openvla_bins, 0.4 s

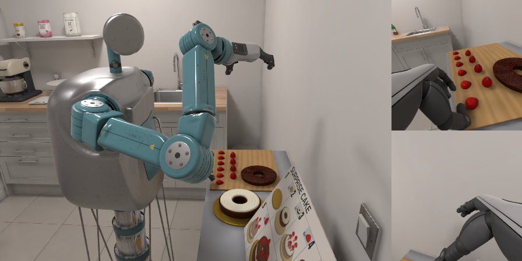R 152 -183 876, 25 29 92, 96 -17 -20, 96, tips 15 -12 123, 21 106 124, 4 106 125. L 75 197 1317, 56 75 36, 9 37 -92, 19, tips 17 -23 107, 17 -71 108, 6 -44 74. Base. Camera 716, -4 -93 -37

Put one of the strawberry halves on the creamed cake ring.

128 128 128 128 128 128 255 128 128 128 128 128 128 128 128 128 128 128 130 126 125 127 52 128 128 128 128 128 128 128 128 128 128 128 128
